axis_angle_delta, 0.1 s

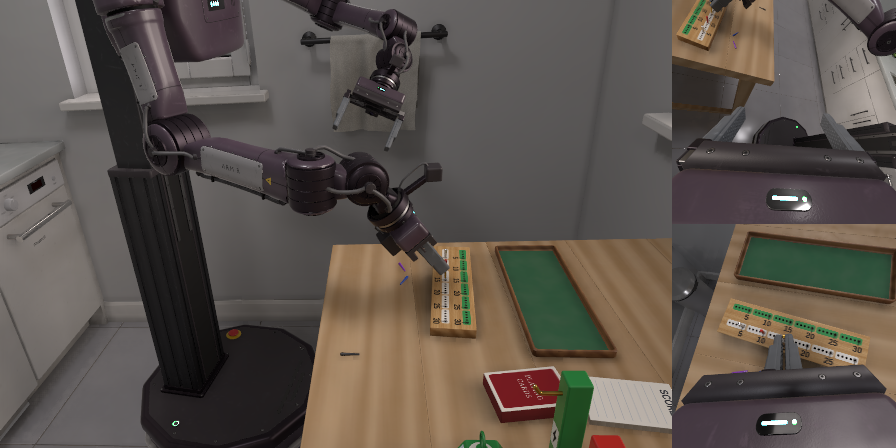R 587 -281 48, 54 25 -81, 41 -91 0, 4. L 402 41 173, -24 -75 -62, -91 -5 40, 110. Camera 619 -1030 489, -23 87 -44, 97 23 -6

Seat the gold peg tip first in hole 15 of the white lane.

right position: 0.0 0.0 -0.3; rotation: 0.47 0.34 -0.81 0.1; gripper: 0.0
left position: 0.0 0.0 0.0
